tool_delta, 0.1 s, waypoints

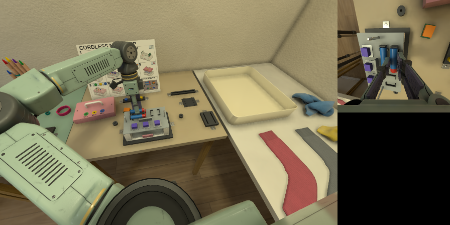R -149 445 420, 4 98 -20, -17 21 96, 17. Base. Camera 546, 0 75 66, 100 0 0

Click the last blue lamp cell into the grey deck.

R500500501500500500483 B500500500
